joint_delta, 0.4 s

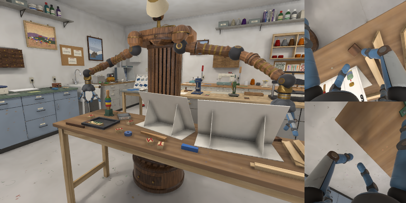R joints 107 76 -113 114 68 -76 12, 391 -607 907, 0 1 -100, 100 2 0, 25, tips 0 -22 179, 146 0 158, 0 22 179, -146 0 158. L joints 96 83 -120 55 102 -62 -115, 323 962 887, 0 0 -100, -30 95 0, 57, tips 0 38 179, 146 0 158, 0 -38 179, -145 0 158. Torso joints 450. Base. Camera 1493 707 1236, -87 -46 -20, -47 88 0

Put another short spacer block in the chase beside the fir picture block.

R500500500500501500500499i500500500m500500500r500500500 L478456488443497522481498t500499501i501500500m500501500r499500500 B500500500
